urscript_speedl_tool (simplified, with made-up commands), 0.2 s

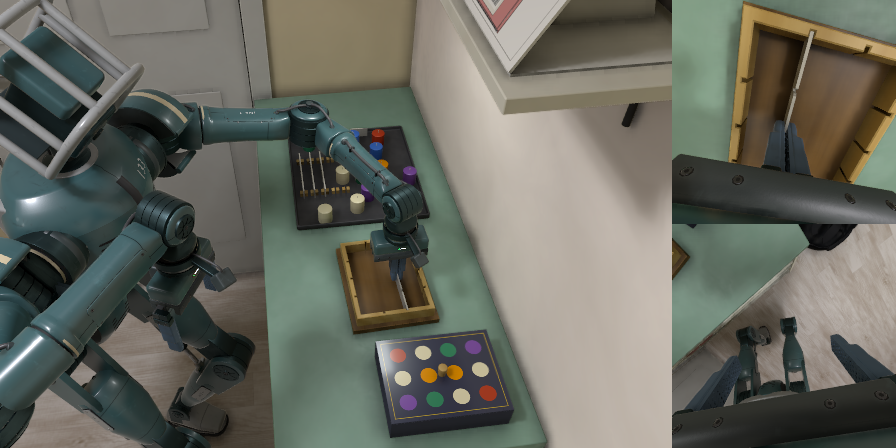R -232 772 566, 0 100 0, -30 0 -95, 110. L 116 1007 836, 0 100 0, -99 0 -16, 2. Base. Camera 1865, -1 71 70, 100 1 0

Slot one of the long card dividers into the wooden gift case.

right: speedl(in_tool([0.000, 0.000, 0.000, 0.00, 0.00, 0.00]), a=5)
right: rq_move(0)
left: speedl(in_tool([0.001, -0.001, 0.009, -0.02, 0.01, 0.00]), a=5)
left: rq_move(255)
set_base([0.000, 0.000, 0.00])
